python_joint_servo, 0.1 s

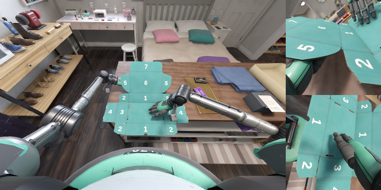R joints 34 52 -61 121 52 -75 -6, 308 -135 849, -13 -36 -92, 39 84 -38, 31, tips 55 104 74, 27 143 97, 5 157 98, -18 145 97, -40 123 85. L joints 41 15 -27 48 89 -71 -91, 528 81 825, 6 -38 -92, -11 92 -39, 30, tips 55 -104 74, 27 -144 96, 4 -153 102, -18 -145 98, -40 -123 85. Torso joints 327. Base. Head 0 52. Camera 73 7 1378, 60 0 -80, 0 -100 1
right.servo_j([0.596, 0.906, -1.064, 2.105, 0.911, -1.302, -0.105])
right.gripper.move(0.031)
right.move_thumb(0.055, 0.104, 0.074)
right.move_index(0.027, 0.143, 0.097)
right.move_middle(0.005, 0.157, 0.098)
right.move_ring(-0.018, 0.145, 0.097)
right.move_little(-0.040, 0.123, 0.085)
left.servo_j([0.707, 0.261, -0.474, 0.831, 1.551, -1.241, -1.587])
left.gripper.move(0.030)
left.move_thumb(0.055, -0.104, 0.074)
left.move_index(0.027, -0.144, 0.096)
left.move_middle(0.004, -0.153, 0.102)
left.move_ring(-0.018, -0.145, 0.098)
left.move_little(-0.040, -0.123, 0.085)
torso.move(0.327)
base.move(0.000, 0.000, 0.000)
head.move(-0.001, 0.900)

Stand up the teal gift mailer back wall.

right.servo_j([0.617, 0.859, -1.093, 2.062, 0.902, -1.376, -0.096])
right.gripper.move(0.016)
right.move_middle(0.005, 0.147, 0.109)
left.servo_j([0.706, 0.286, -0.502, 0.945, 1.548, -1.335, -1.531])
left.gripper.move(0.029)
left.move_little(-0.040, -0.122, 0.086)
